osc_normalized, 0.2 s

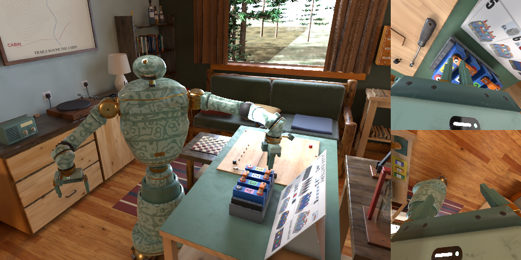R 373 -430 49, -9 0 -100, 0 -100 0, 110. L 568 458 157, -1 -1 -100, 96 -26 -1, 16. Base. Camera 1474 -119 802, -88 22 -41, 25 97 -2

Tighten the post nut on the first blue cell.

[0.000, 0.000, 0.000, 0.000, 0.000, 0.000, -1.00, 0.002, 0.000, -0.004, 0.002, 0.000, 0.633, 0.71, 0.000, 0.000, 0.000]
